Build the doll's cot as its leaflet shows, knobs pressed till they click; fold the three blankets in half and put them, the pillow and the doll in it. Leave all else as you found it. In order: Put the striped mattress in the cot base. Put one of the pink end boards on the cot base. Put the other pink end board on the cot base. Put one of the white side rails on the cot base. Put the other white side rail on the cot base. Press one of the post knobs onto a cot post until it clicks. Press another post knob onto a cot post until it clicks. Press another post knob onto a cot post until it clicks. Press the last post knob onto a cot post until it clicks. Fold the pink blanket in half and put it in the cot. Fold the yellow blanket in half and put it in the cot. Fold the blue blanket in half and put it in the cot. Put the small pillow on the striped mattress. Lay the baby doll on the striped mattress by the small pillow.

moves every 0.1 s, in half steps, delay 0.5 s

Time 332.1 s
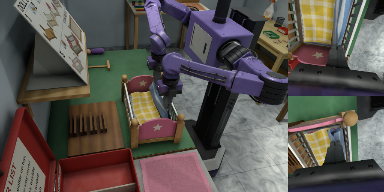C540 R523664470502600500598498519002e518588551 L533664424502600500598498519003e606604384

R488508498 L488506498499500498500
R488508498499500498500 L488506498
R488508498 L488508498501500497500
R488508498501500497500 L490508498501500497500
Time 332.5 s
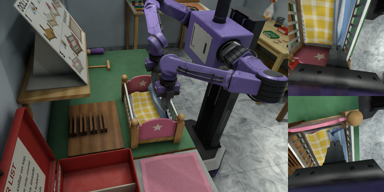C540 R521666470503600501598497519002e517589551 L531666423503600501598496519003e603603385

R488508498501500497500 L490508498501500497500
R488508498 L490508498501500497500
R488508498501502497500 L488508498
R488508498 L488508498501500497500
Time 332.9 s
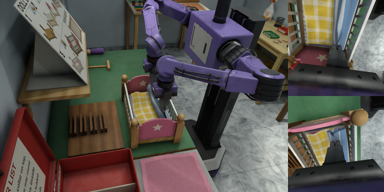C540 R520667470504600501598496519002e517591551 L529667423504600501598496519003e601602385

R488508498501500497500 L488508498
R488508498 L488508497499500498500
R488508498499500498500 L488508498499500498500
R488508498499500498500 L488508498500500496500
